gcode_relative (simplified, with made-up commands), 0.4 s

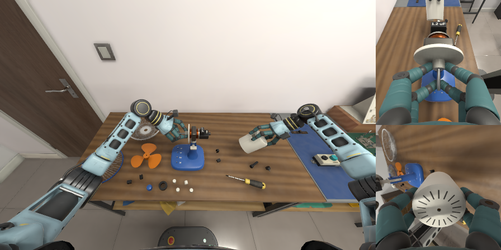R 510 -353 170, 1 63 -77, -1 -77 -63, 74, tips 20 -44 131, 19 46 131, -19 46 131, -19 -44 131. L 502 23 217, -2 -70 -71, -100 3 0, 17, tips 19 17 130, 19 -16 130, -19 -5 126, -19 6 126. Base. Head 0 47. Camera 134 -2 681, 68 0 -73, 0 -100 0

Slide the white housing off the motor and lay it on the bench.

T1 G91 G1 X5.8 Y-66.7 Z-25.7 A-22.2 B0.6 C0.4 S58.8
T1 M100 (middle) 0.5 0.0 0.0
T2 G91 G1 X0.0 Y0.0 Z0.0 A0.0 B0.0 C0.0 S1.7
